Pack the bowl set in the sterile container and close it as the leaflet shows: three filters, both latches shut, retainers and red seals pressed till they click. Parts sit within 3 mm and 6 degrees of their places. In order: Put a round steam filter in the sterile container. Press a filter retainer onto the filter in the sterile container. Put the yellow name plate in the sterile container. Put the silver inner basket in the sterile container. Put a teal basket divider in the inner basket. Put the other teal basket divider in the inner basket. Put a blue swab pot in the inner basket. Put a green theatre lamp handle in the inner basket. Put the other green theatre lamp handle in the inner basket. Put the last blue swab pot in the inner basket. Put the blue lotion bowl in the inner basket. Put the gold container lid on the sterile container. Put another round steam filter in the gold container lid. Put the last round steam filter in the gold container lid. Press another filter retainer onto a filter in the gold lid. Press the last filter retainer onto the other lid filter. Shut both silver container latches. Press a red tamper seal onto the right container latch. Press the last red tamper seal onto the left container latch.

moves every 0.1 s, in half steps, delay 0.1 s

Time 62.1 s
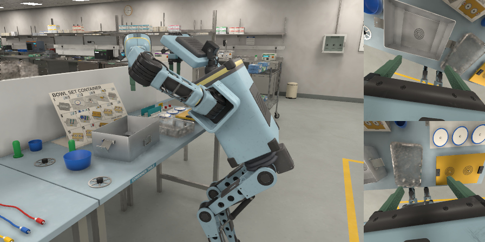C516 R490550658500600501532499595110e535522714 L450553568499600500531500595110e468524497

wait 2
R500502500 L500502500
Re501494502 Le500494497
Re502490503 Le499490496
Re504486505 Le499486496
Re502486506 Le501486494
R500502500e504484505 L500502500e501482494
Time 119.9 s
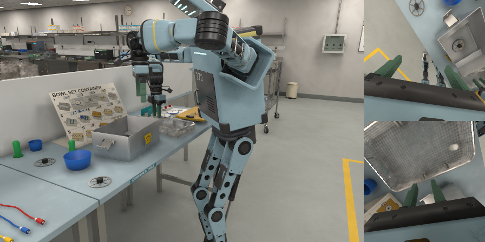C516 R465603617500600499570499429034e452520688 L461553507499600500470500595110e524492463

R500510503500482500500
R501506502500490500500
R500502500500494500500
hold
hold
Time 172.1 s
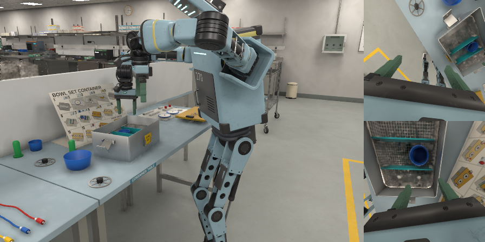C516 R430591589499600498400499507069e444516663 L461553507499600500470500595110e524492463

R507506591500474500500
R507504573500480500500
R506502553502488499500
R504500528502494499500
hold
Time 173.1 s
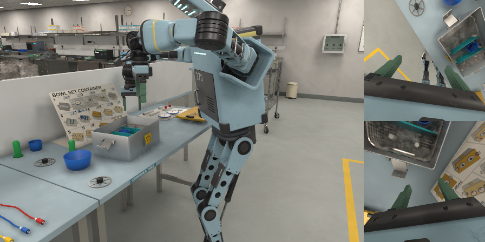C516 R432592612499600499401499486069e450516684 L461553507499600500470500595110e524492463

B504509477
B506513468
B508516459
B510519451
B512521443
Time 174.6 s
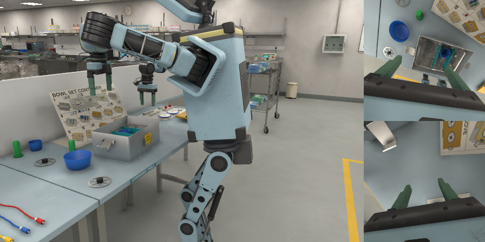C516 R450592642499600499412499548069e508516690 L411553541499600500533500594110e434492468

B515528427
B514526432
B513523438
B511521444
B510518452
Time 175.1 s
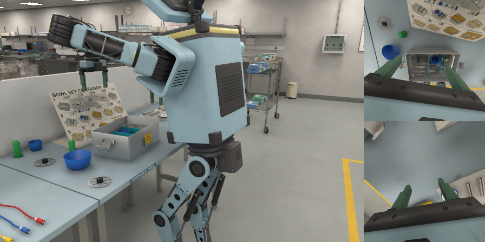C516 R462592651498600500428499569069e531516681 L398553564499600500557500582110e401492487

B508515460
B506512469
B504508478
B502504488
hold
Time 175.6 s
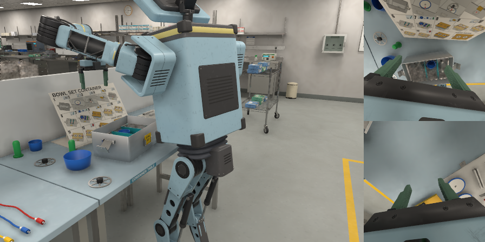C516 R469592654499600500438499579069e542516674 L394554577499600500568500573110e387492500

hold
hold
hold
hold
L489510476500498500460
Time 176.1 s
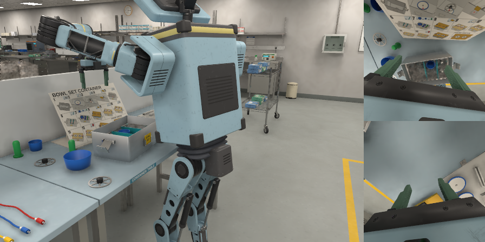C516 R470592654499600500439499579069e542516674 L394553577499600500568500573110e386492501

L478520449500496500460
L466532425500496500460
L461542414500494500463
L459552412500492500500e505538412
L462558416500494500500e510538419
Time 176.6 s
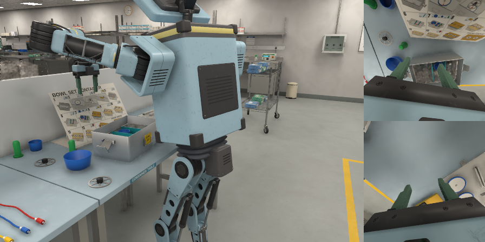C516 R470592654499600500439499579069e542516674 L387560563499600501566500575063e385499486

L463566420500494500500e513540426
L466574427500494500500
L469584435500494500500
L476592443498494501500
L480598458498494501500
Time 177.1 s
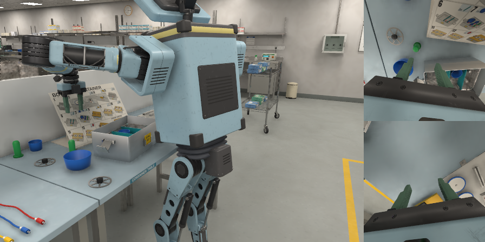C516 R470592654499600500439499579069e542516674 L378579543500600501561499579055e389510467

L486596473500494500500
L492580483
L497554492
L499530498
L500516500
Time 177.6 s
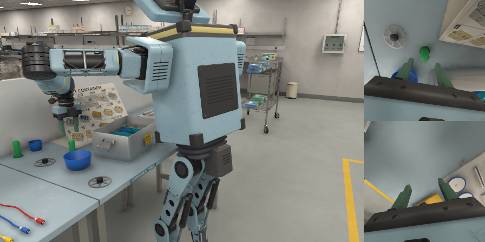C516 R470592654499600500439499579069e542516674 L374601536500600500558500581055e389517465

hold
hold
hold
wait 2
L501516502
L501532504
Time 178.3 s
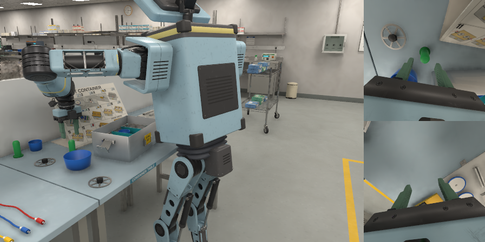C516 R470592654499600500439499579069e542516674 L374603535499600501558500581055e389518466

L500542503
L500542503
L500534500500498503500
L502524499
L502512499500500500500
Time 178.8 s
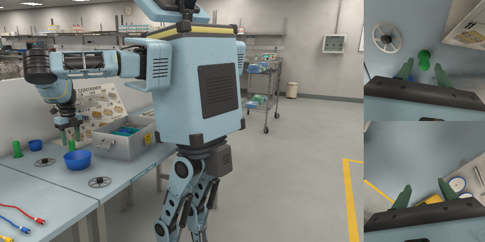C516 R470592654499600500439499579069e542516674 L374613536499600500558501582055e387521469

hold
hold
L498498501500500500460
L500498500500500500460
L500500500500500500460
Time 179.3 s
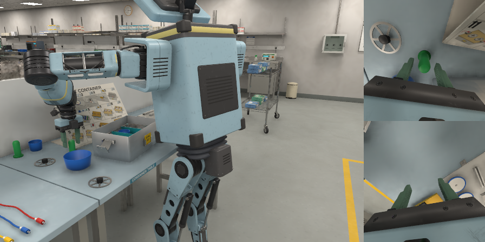C516 R470592654499600500439499579069e542516674 L374614536499600500558500582046e387521470

L500500500500500500468
hold
hold
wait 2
L500476500
L502450506
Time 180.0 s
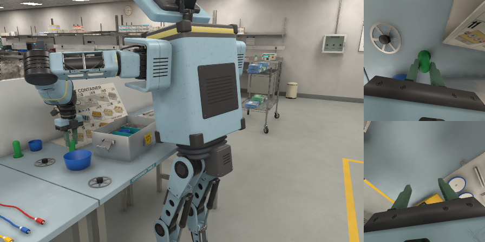C516 R470592654499600500439499579069e542516674 L374614536499600500558501582027e387521470

L508428527
L516422546
L522426564
L528436577e481468560
L535446584e481466573
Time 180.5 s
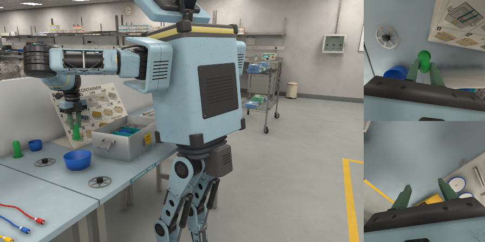C516 R470592654499600500439499579069e542516674 L378595547499600500558500582027e386516472

L542454586e485472578
L548458587e489476580
L555466584e493478582
L566472578e497480581
L575474570e502480577
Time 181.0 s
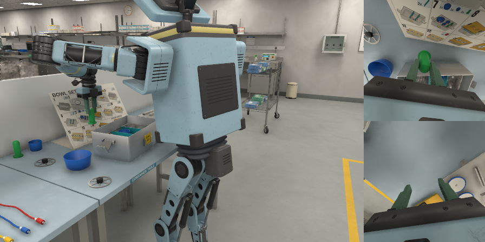C516 R470592654499600500439499579069e542516674 L393583572499600500558501582027e382508498

L584478561e505482575
L591482551e510484574
L596488542e511486570
L598492535e516488569
L601502528e519494569
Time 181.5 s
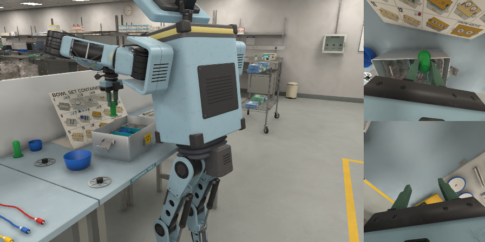C516 R470592654499600500439499579069e542516674 L415579584498600500558501582027e384504514

L597506523502500499500e522498567
L572516515e516504553
L545520508
L521516504
L510506503
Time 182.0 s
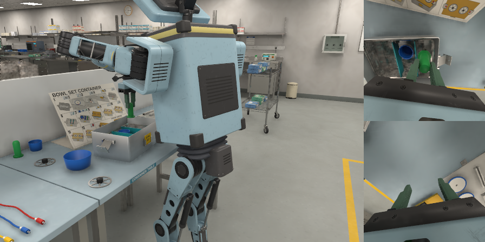C516 R470592654499600500439499579069e542517674 L434582589499600501558500582027e389504531

L504504499
hold
hold
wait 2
L500520500
L499544498
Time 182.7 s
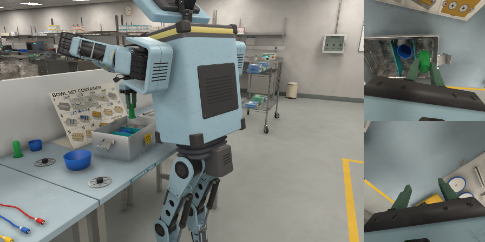C516 R470592654499600500439499579069e542517674 L435583589499600501558500582027e389505531

L499558498
L499558498
L499552498
L500542500
L500534500e502516506
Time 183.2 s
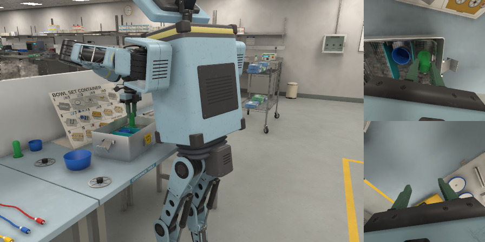C516 R470592654499600500439499579069e542517674 L434596589499600501558500582027e389513533

L500534500e502514506
L500532500e502516506
L502530499e501518504
L500518500e501510502
hold
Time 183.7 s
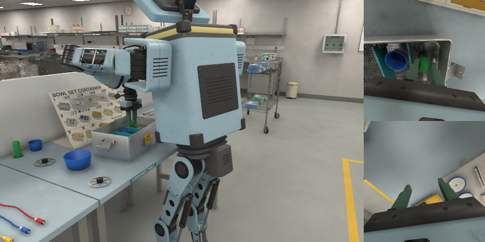C516 R470592654499600500439499579069e542517674 L434605589499600501558500582027e389518535

hold
hold
L500502500499500498518
hold
hold
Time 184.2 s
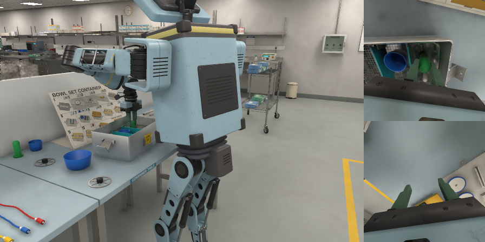C516 R470592654499600500439499579069e542516674 L434606589499600501558500582031e390518535

hold
hold
hold
L500476500
L499452498
L489442489502498503500
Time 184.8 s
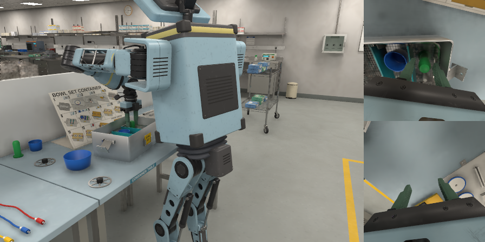C516 R470592654499600500439499579069e542516674 L434605589500600500558500582045e389518535

L475444474504494505500
L450456453504494505500e477464429
L431468435504494505510e473470404
L422480426504494505500e475482387
L419488426501494504500e482492387
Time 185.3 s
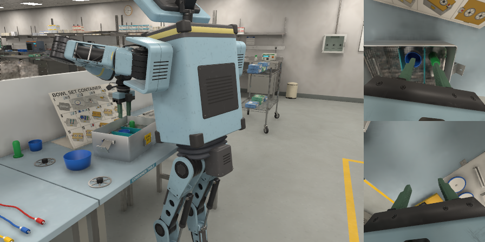C516 R470592654499600500439499579069e542517674 L422591577495600504554499584055e383508513

L418492427501494504500e492496387
L416496429501494504500e498502387
L414496433502496506500e506506391
L411500435502496506500e512512399
L406498442502494506500e518512407
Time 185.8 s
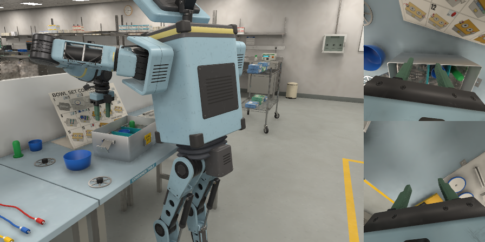C516 R470592654499600500439499579069e542517674 L402590560492600505550499586055e383508488

L404502443501494504500
L404502448501494504500e520526428
L401506451501494504500
L398506458502496506500
L395504463502496506500
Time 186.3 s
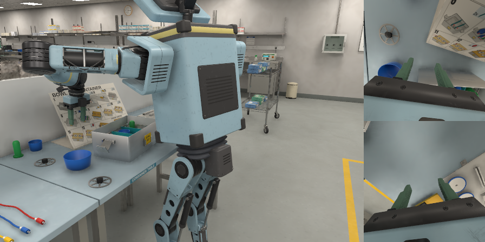C516 R470592654499600500439500579069e542517674 L377590545488599507546500589055e388514467

L394510466501494504500
L394510471502494506500
L392510475502496506500
L392512478502496506500e490498523
L391516481502494506500e486498534
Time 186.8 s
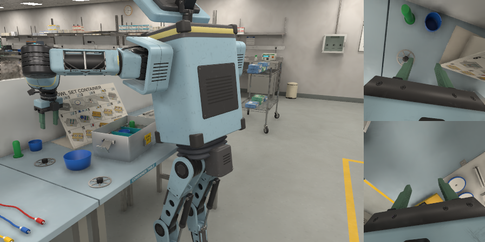C516 R470592654499600500439499579069e542516674 L348592536483598508542500591055e389516464

L391518484502494506500
L395524486501494507500
L400526489502494509500
L425528495503494508500
L455528497502494506500
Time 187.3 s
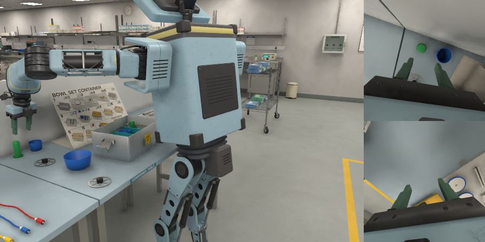C516 R470592654499600500439499579069e542516674 L320597531478597509537500593055e385519476

L477518500
L488510501
hold
hold
hold
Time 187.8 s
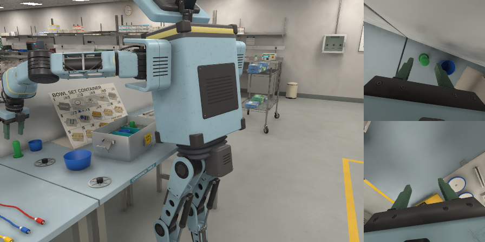C516 R470592654499600500439499579069e542516674 L313602531475596509535500594055e383522481

hold
hold
L500516503
L501532504
L501544504
L500542503501500502500
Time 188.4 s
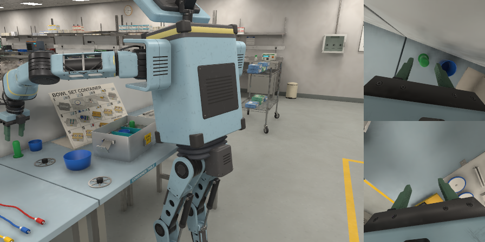C516 R470592654499600500439499579069e542516674 L313605531475596509535500594055e383523483

L500534500e500510513
L499524498e499506511
L498510501
L502508499
hold
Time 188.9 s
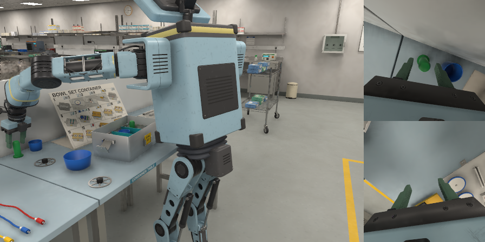C516 R470592654499600500439499579069e542517674 L313613532475596509535500594055e383527486

hold
L502500499500500500460
L500500500500500500460
L500500500500500500460
L500500500500500500460
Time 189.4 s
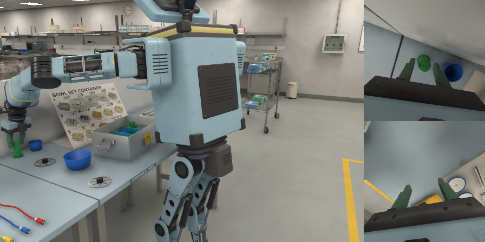C516 R470592654499600500439499579069e542516674 L313613532474596510535500594040e383526485

hold
hold
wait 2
L500474500
L503444500
L512418506
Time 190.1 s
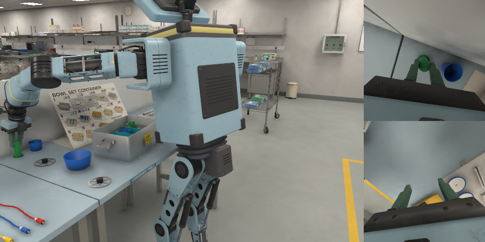C516 R470592654499600500439499579069e542517674 L313611532474596509535500594027e383526485

L526410510
L552418521
L578438528e512462460
L593454534
L600462536
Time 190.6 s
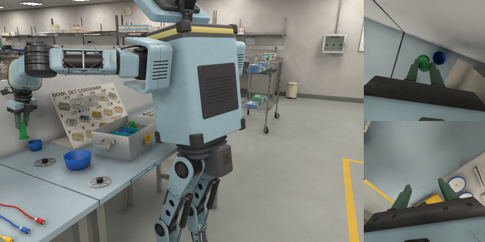C516 R470592654499600500439499579069e542516674 L323591535474596510535500594027e386515474

L602472537
L604476538
L604480538
L604480538e499486506
L605484537e497480512
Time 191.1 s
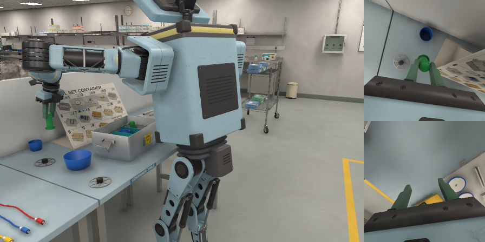C516 R470592654499600500439499579069e542516674 L350583545474596510535500594027e388512468

L605486537
L605488537
L604488538
L604490538
L606492539e487478564
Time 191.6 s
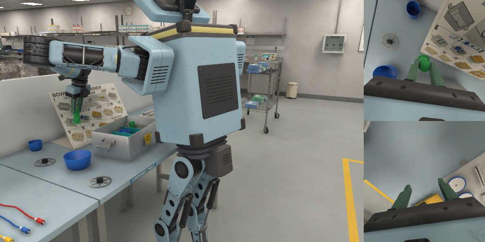C516 R470592654499600500439499579069e542516674 L378579555474596510535500594027e386508475

L606494539e488476575
L604494538e491478583
L604496538e496482595
L605498537e500484601
L604500535e507488609
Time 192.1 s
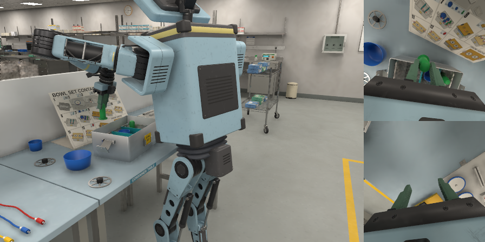C516 R470592654498600500439499579069e542516674 L406577566474596510535500594027e383503496

L604498538e516488614
L602504537e526494617
L604504538e537496618
L602510537e544504618
L597516533e548512610
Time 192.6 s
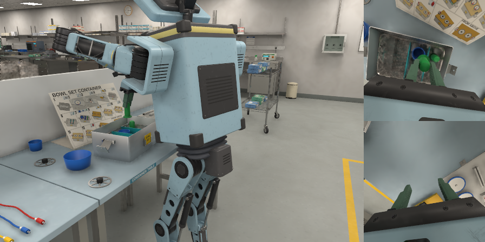C516 R470592654498600500439499579069e542516674 L434577576474596510535500594027e389500528

L574518526e541516582
L546518517e528514549
L525514509500500497500e515510526
L511508504
hold
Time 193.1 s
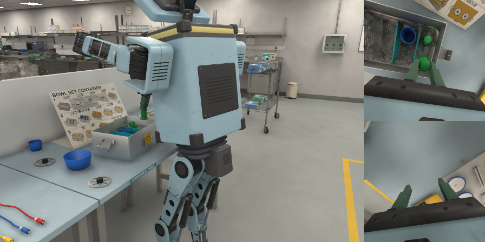C516 R470592654499600500439499579069e542516674 L452582582475596510535500594027e399504547

L501500502
L500500500
hold
hold
hold
L500522500
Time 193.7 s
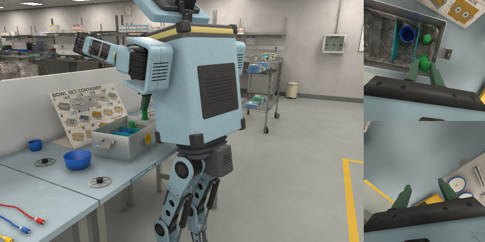C516 R470592654499600500439499579069e542517674 L452582582475596510535499594027e399504548

L500544500
L499558498
L497558500
L500550500
L500540500
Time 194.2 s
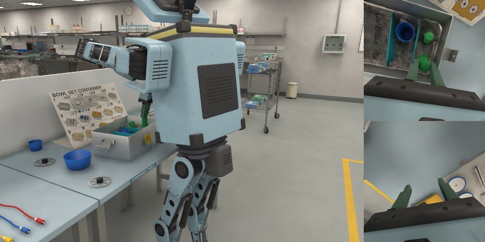C516 R470592654499600500439499579069e542517674 L452593582475596510535500594027e399512550

L500534500
L500532500e505518506
L500532500e505516506
L500530500e504516505
L500518500
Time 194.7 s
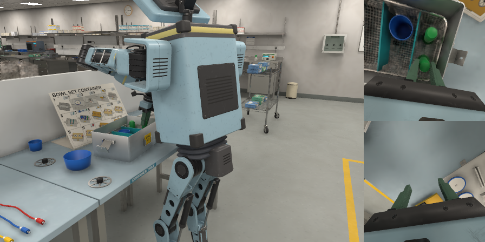C516 R470592654499600500439499579069e542516674 L451603582475596510535500594027e400518552

hold
hold
L500500500500500500518
hold
hold
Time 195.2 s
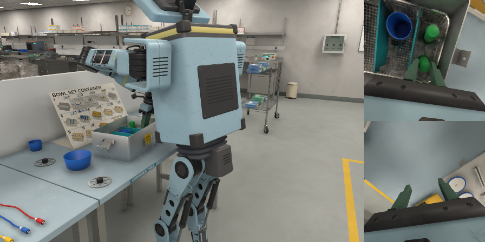C516 R470592654499600500439499579069e542516674 L451605582475596510535499594037e400520552

hold
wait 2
L500478500
L500452500
L494432499500502500500
L488426497
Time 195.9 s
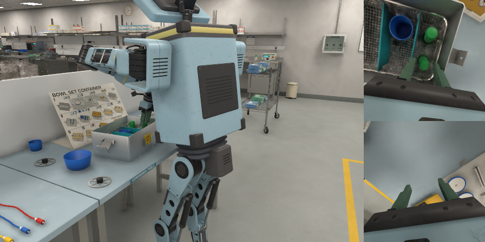C516 R470592654499600500439499579069e542516674 L452601582475596510535499594045e400516551

L465418492500504500500e475434451
L445416488500506500537e466430427
L425422482500506500500
L416432480500506500500
L407442479
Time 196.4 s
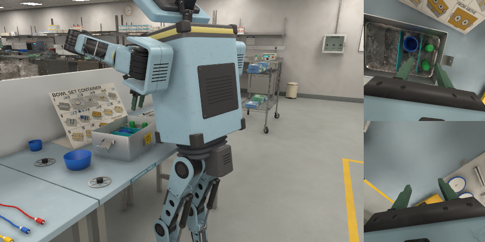C516 R470592654498600500439499579069e542517674 L441579580476596511539499592062e392501535

L404448478498504501500
L402454478498506501500
L399458478e489492395
L397462476500504500500e496496401
L397464476501506502500
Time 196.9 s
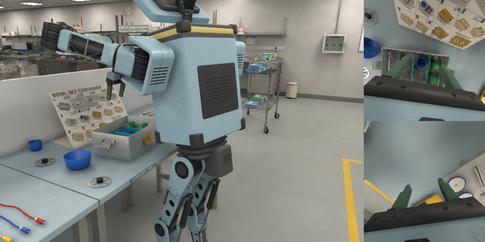C516 R470592654499600500439499579069e542517674 L415565573476596512543499590082e385496505

L397470476
L396472477498504501500
L393472477498504501500
L393474477500504503500
L393478474501506502500e508506461
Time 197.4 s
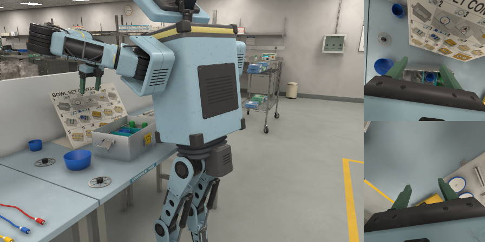C516 R470592654499600500439499579069e542516674 L387557567477596513547499588082e385499484

L393480474500506500500
L392482475498504501500
L393482477500504503500
L392486475501506502500
L392490475500506500500
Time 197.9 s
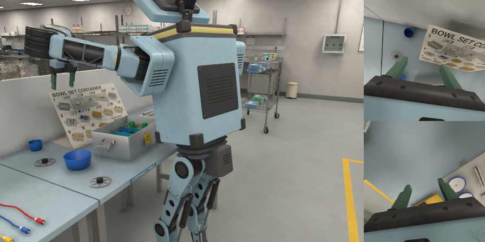C516 R470592654499600500439499579069e542517674 L358551560477596514551500586082e387502477

L392494475498506501500e497498515
L393498477500506503500
L400512479500506503500
L414536481500508500500
L447568491
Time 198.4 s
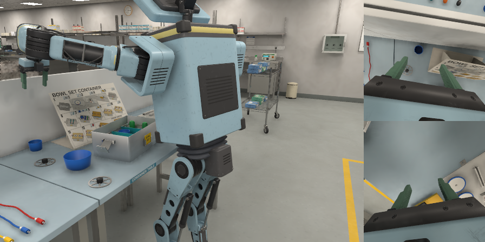C516 R470592654499600500439499579069e542516674 L330551553478596515556500583082e385503481

L480598498500502503500
L500612503e496534501
L503612500e495532504
L501610502e496536508
L501614502e495542514
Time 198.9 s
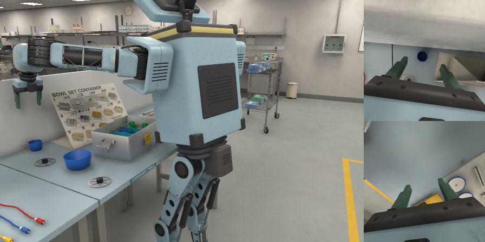C516 R470592654498600500439499579069e542516674 L323575552478596515558500582082e383512484

L500610503e496542518
L500606500e496542521
L500582497
L500556500
L500528500
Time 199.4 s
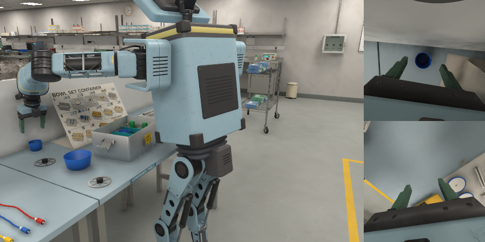C516 R470592654499600500439499579069e542516674 L322604552478596515558501582082e382524490

L500516500
hold
hold
hold
hold
